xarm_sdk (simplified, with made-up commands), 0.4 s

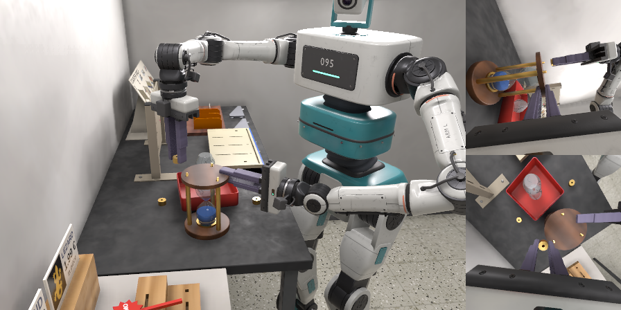R 576 -97 216, 0 -1 -100, -26 96 -1, 24. L 473 -26 162, 44 -90 0, 0 0 100, 10. Base. Camera 977 748 645, -51 -75 -42, -83 56 0
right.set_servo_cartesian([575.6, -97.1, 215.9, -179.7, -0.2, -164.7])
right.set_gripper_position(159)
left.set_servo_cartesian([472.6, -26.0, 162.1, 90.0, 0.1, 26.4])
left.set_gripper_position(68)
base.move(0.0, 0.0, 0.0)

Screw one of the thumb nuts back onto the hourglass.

right.set_servo_cartesian([566.2, -66.1, 200.7, -180.2, 0.0, -143.9])
right.set_gripper_position(3)
left.set_servo_cartesian([472.5, -25.8, 162.8, 89.8, 0.0, 26.4])
left.set_gripper_position(10)
